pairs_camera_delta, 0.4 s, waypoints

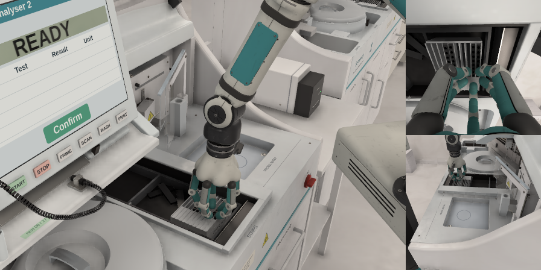R 24 169 1133, -8 89 45, 10 46 -88, 23, tips 0 -20 146, 19 -6 146, 12 16 147, -11 15 146, -19 -6 146. Camera 792, 4 -85 -52

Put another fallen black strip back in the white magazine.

position x=-8 y=-16 z=-2 rotation rx=+0.5 ry=+5.1 rz=+2.4 grip=+15 thumb thumb_x=+0 thumb_y=-8 thumb_z=+0 index index_x=+8 index_y=-3 index_z=+0 middle middle_x=+5 middle_y=+7 middle_z=+0 ring ring_x=-6 ring_y=+7 ring_z=+0 little little_x=-8 little_y=-3 little_z=+0
